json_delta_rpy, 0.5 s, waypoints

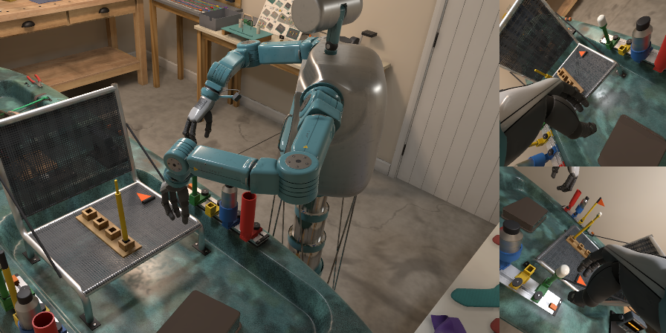R 417 46 250, -3 -2 -100, 58 81 -3, 43, tips 15 18 125, 24 76 126, 6 76 125. L 364 459 245, -24 20 -95, -73 61 31, 34, tips 15 -22 125, 24 -71 125, 6 -71 125. Base. Camera 68 1393 1066, 10 -83 -55, -98 -17 6

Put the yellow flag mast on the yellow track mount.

{"right": {"position": {"x": -21.1, "y": -194.7, "z": 30.7}, "rotation": {"roll": -4.8, "pitch": 3.7, "yaw": -5.1}, "grip": 0.44, "thumb": {"thumb_x": -0.2, "thumb_y": 0.1, "thumb_z": 0.0}, "index": {"index_x": -0.3, "index_y": 0.6, "index_z": 0.0}, "middle": {"middle_x": 0.0, "middle_y": 0.1, "middle_z": 0.0}}, "left": {"position": {"x": -0.1, "y": -0.1, "z": 0.0}, "rotation": {"roll": 0.1, "pitch": 0.0, "yaw": 0.0}, "grip": 0.35, "thumb": {"thumb_x": 0.6, "thumb_y": -0.4, "thumb_z": -0.8}, "index": {"index_x": -0.4, "index_y": -0.8, "index_z": 0.0}, "middle": {"middle_x": 0.0, "middle_y": -0.2, "middle_z": 0.1}}, "base": {"forward": 0.0, "left": -0.1, "turn_left": 0.0}}
